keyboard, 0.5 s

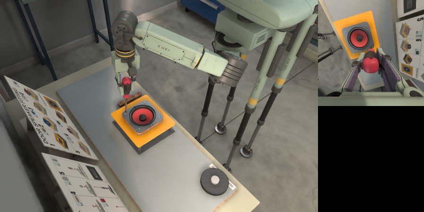R -116 674 680, -7 100 -4, -92 -8 -37, 28. Base. Camera 921, 0 75 66, 100 0 0

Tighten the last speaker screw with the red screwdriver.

> a1 f2 q2 x9
